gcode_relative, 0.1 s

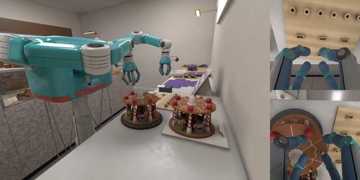R 291 149 1058, 0 20 -98, 69 71 14, 40, tips 0 -27 123, 27 0 123, 0 27 123, -27 0 123. L 403 480 1058, -1 -1 -100, 72 -70 0, 26, tips 0 19 123, 20 0 123, 0 -20 123, -19 0 123. Base. Camera 671 -536 1224, -45 85 -27, 89 45 -5

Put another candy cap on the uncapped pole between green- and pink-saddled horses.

T1 G91 G1 X0.8 Y-0.1 Z-0.2 A0.0 B0.0 C0.0 S40.8
T2 G91 G1 X1.0 Y0.0 Z-0.3 A0.0 B0.0 C0.0 S25.8
M100 (base) -0.3 -0.2 0.2
